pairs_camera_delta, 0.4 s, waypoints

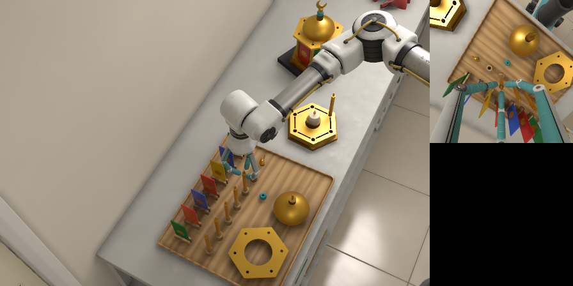R 85 82 1487, 8 56 83, -41 78 -48, 19, tips 0 -16 199, 14 8 200, -13 8 200. Base. Camera 2274, -8 -55 -83

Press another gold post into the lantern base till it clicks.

rotation rx=-0.3 ry=+0.1 rz=+0.2 grip=-10 thumb thumb_x=+0 thumb_y=+4 thumb_z=+0 index index_x=-5 index_y=-3 index_z=+0 middle middle_x=+4 middle_y=-3 middle_z=+0 | base forward=+0 left=+1 turn_left=+0.0
